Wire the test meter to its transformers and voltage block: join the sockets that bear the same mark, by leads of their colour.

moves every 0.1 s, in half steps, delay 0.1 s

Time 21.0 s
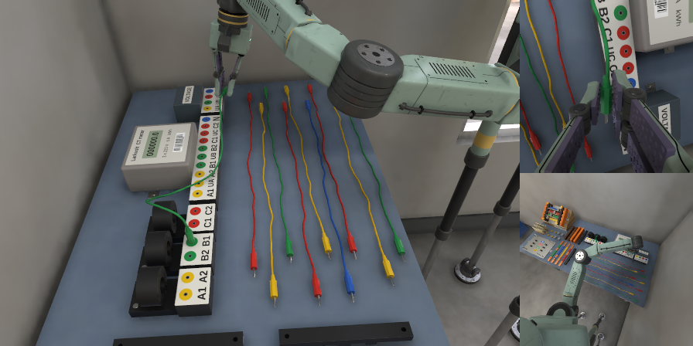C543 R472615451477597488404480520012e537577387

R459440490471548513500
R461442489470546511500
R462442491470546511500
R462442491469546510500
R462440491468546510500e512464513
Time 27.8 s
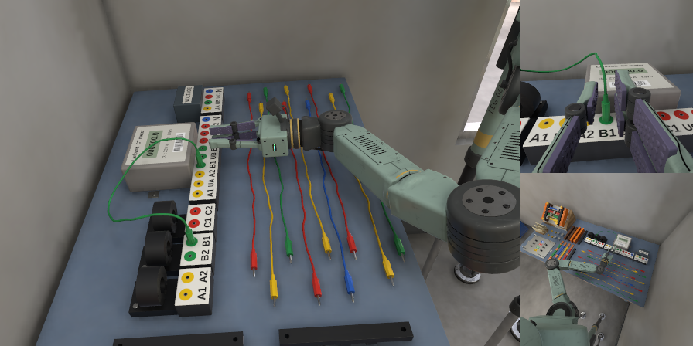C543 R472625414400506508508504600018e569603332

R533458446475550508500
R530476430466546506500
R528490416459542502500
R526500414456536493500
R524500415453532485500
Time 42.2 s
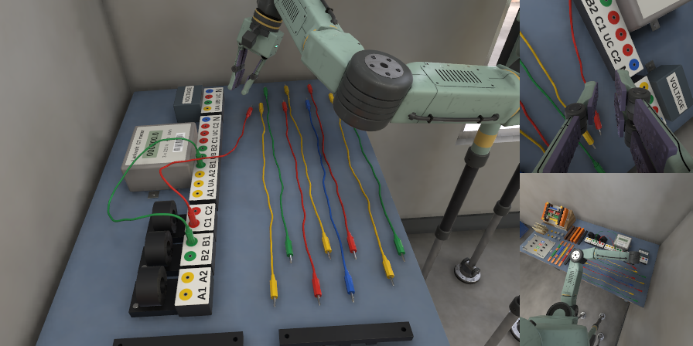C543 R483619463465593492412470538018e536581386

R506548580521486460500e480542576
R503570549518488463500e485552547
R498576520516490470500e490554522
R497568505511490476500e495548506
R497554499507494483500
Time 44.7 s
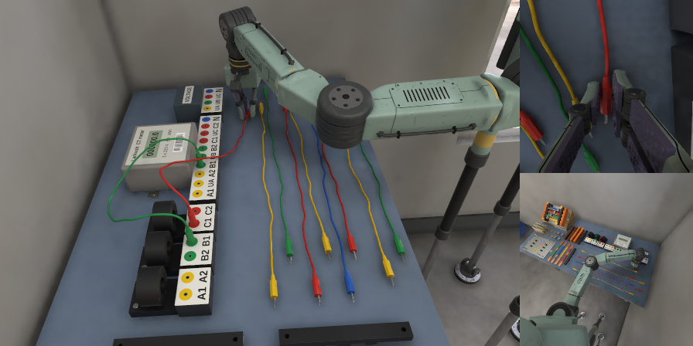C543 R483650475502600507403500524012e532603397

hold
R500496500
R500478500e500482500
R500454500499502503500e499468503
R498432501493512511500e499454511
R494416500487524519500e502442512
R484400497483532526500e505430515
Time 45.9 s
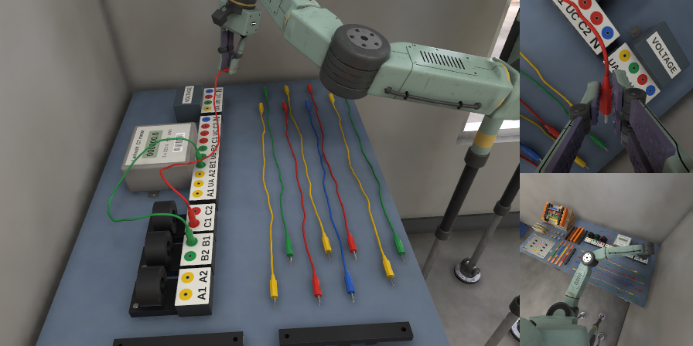C543 R473611471468594492425480564012e535578399

R439420465475542527500e515456487
R439418465472544525500e515458489
R437418467471542522500e515462495
R434414462467540521500e513468502
R434418451462534520500e506482506
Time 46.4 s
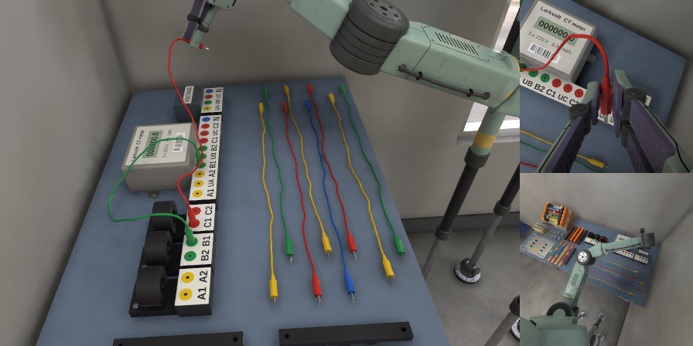C543 R456589461445582488460487591012e539566398

R442440443458528519500e500502494
R482508443460518519500e496524453
R523574445461510523500
R546606452469504529500
R551608457479502532500
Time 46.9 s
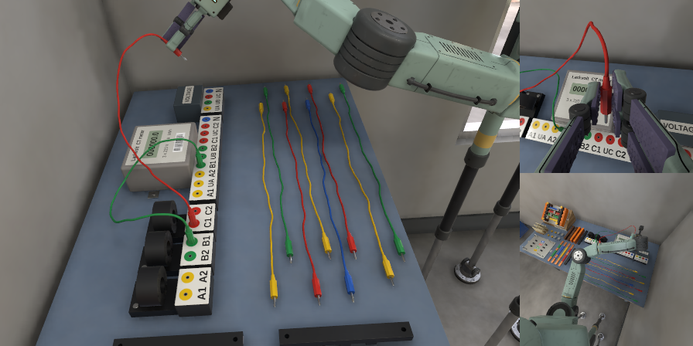C543 R451589447426562473478516596012e539568389

R549608462491508538500
R539602465503516543500
R525594473510522545500
R512582484514526546500
R504568492516524543500
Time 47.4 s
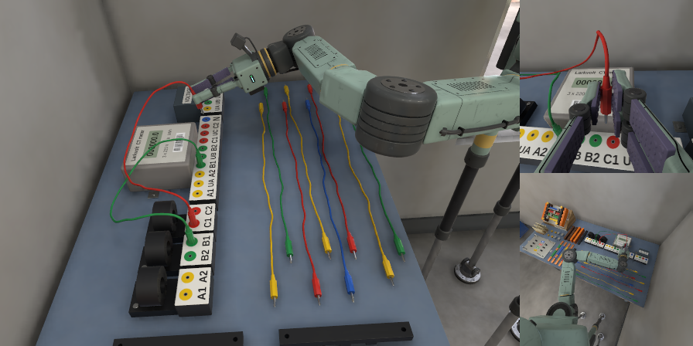C543 R461615438406528483485510598012e543582365

R503564495514522538500e513564462
R501554497507514523500
R499542498
R498520501
hold
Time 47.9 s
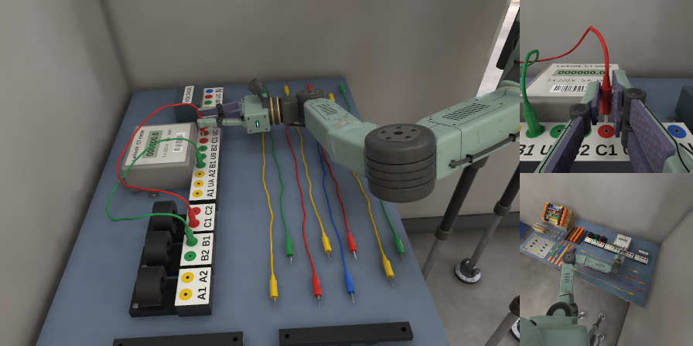C543 R461630437400507497497500600012e546596356

hold
hold
hold
hold
R500498500
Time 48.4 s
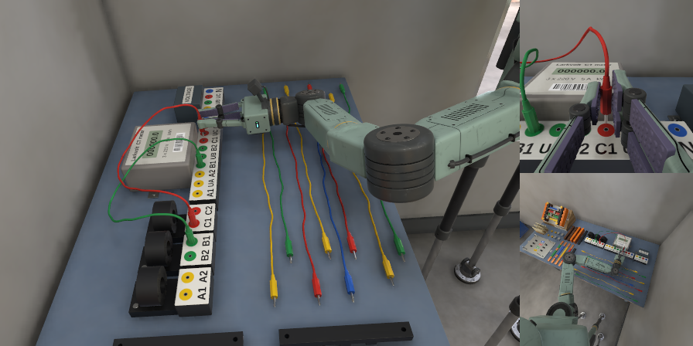C543 R461630437400507497497500600012e546596357

hold
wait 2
R500502500
R497508499
R496516499502500499500
R498520501
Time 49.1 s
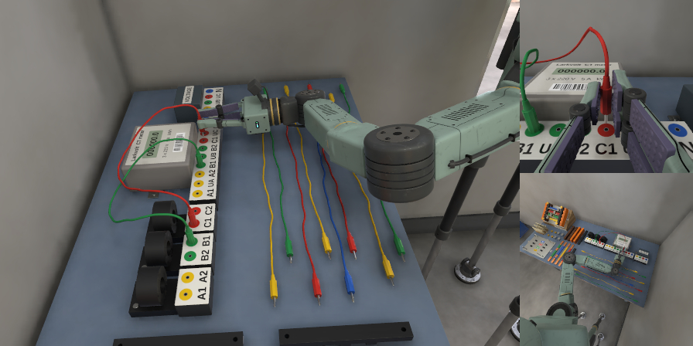C543 R461630437400507497497500600012e546597357

R500522500
R500524500
R500526500
R500532500
R500534500
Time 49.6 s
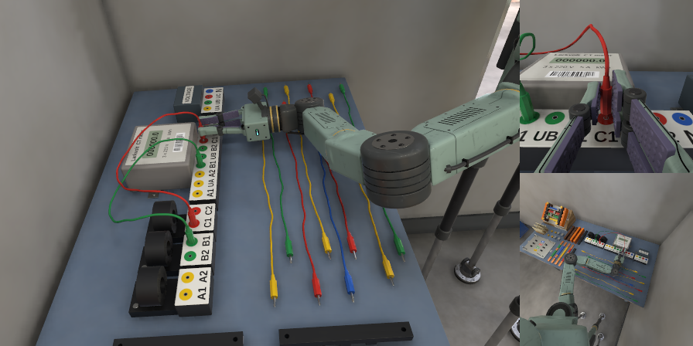C543 R461636437400507497497499600012e545601357

R498540501
R498538501
R497528499
R497514499
R497504499
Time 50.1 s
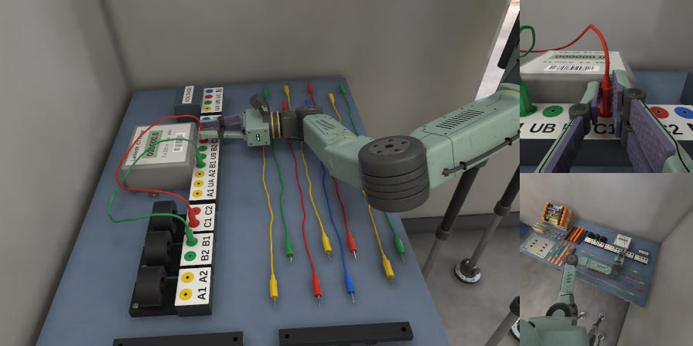C543 R461638437400503497496499600012e545603358

R500498500
R500496500
hold
hold
R500496500500500500510
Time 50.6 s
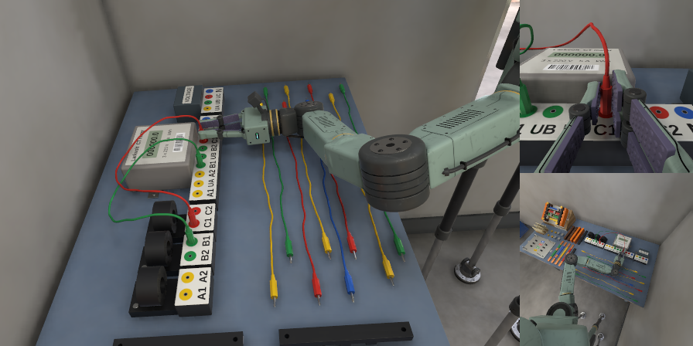C543 R461638437400507497497500600012e545602357

R500496500500500500506
hold
hold
R508500500
R521498500e501490497
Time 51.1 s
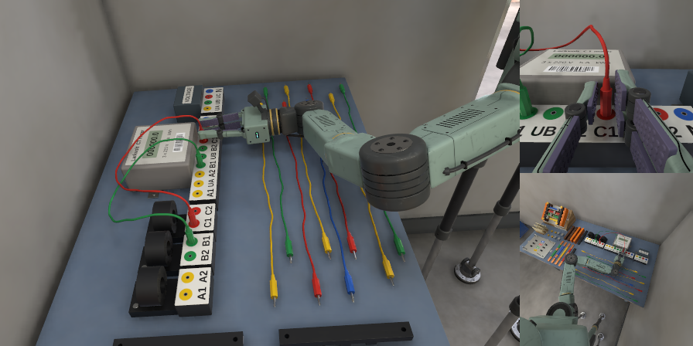C543 R461637437400507497497500600018e545602357

R532484501
R539462503
R542438495496510501500
R539420484489528505500
R536426461479542507500
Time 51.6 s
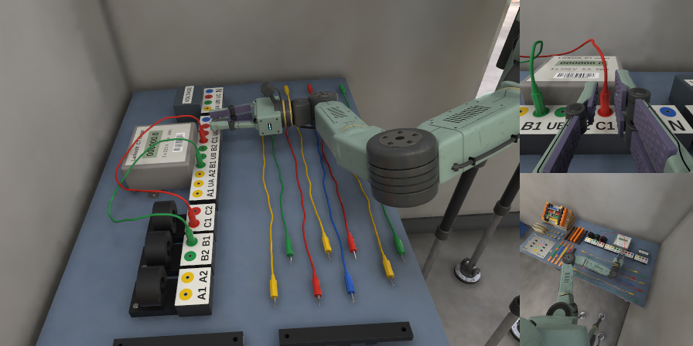C543 R469629437400507500500500600018e548595354

R535450437473546506500
R531474419468548504500
R529492418466546498500
R524500417463542495500
R523500419460540492500
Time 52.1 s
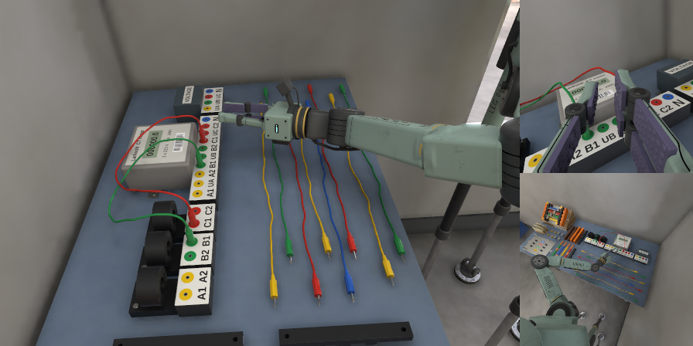C543 R478617421408509537538525589018e580573329

R520500423458538488500
R520500423460536485500
R517502421460534481500
R519502419459532477500
R519500419461532475500
